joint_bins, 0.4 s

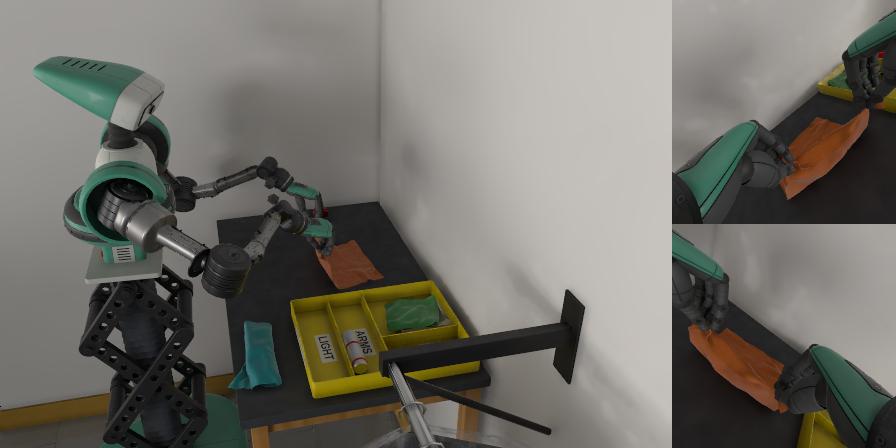R joints 65 41 -81 110 28 -56 71, 515 -26 139, 16 20 -97, 96 21 20, 0, tips 14 40 125, 20 50 125, 3 46 125, -13 47 122, -28 49 109. L joints 18 29 -18 113 30 -66 18, 521 143 141, 16 -20 -97, -95 23 -21, 0, tips 15 -42 125, 21 -55 126, 3 -49 126, -13 -47 121, -28 -49 109. Torso joints 345. Base. Camera 246 -1619 1069, 17 87 -47, 98 -20 -3

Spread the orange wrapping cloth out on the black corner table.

121 130 120 135 123 125 136 0 128 128 128 128 128 128 128 128 128 128 128 128 128 128 128 111 132 127 136 123 127 132 1 128 128 128 128 128 128 128 128 128 128 128 128 128 128 128 129 128 128 128
